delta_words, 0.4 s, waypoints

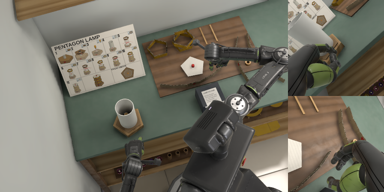R 196 1607 981, -16 98 -14, 67 21 72, 24, tips 15 30 123, 24 72 125, 6 65 125, -10 40 66, -22 39 59. L -179 1656 569, 0 99 14, 8 14 -99, 0, tips 32 -78 94, 29 -110 121, 6 -40 64, -10 -37 58, -22 -37 55. Base. Camera 1740, -8 88 46, 100 9 0

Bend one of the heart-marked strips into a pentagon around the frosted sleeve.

R right 84 down 33 away 45 tipaway 7 cw 20 tipright 9 close 6t500498500i500495500m500501500r500500500l500500500 L right 0 tipaway 0t501500500i500500501m500501500r500500500l500500500 B500500500
